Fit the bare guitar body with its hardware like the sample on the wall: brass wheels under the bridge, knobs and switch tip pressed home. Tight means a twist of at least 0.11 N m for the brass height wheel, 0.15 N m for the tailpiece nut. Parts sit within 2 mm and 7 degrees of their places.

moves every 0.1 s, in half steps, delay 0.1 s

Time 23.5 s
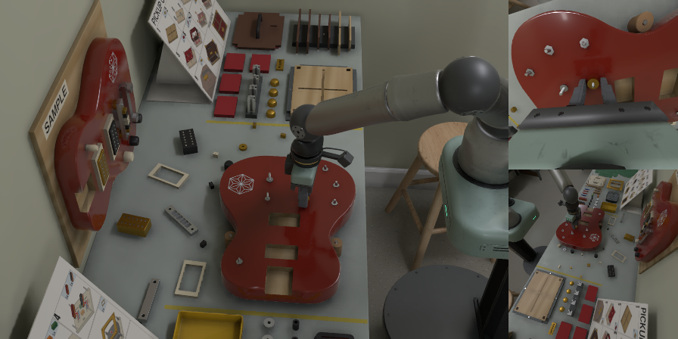C544 R524786516500600500477500403028e587675479

R500500500500492500500
R500500500500454500500
R500500500500414500500
R500500500500394500500e498474535
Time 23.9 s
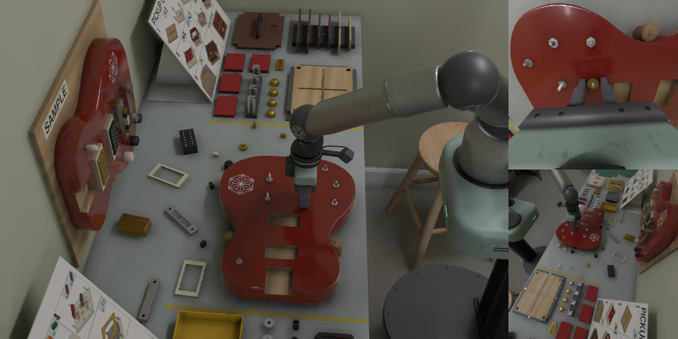C544 R524786516500600500511500401028e587672483

R500500500500392500500
R500500500500392500500
R500500500500392500500
R502500501500392500500
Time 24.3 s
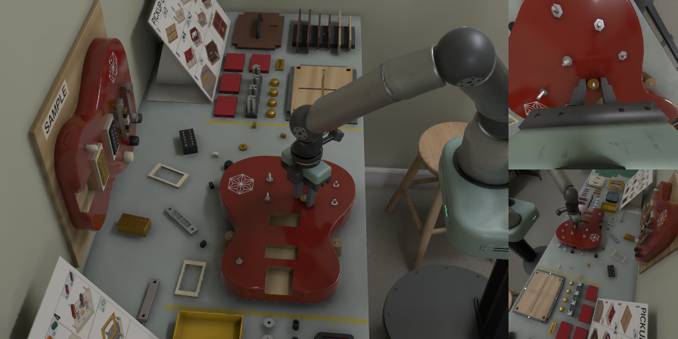C544 R524786516500600500581500442028e586666492

R502500501500392500500
R500500500500390500500
R500500500500392500500
R500500500500392500500
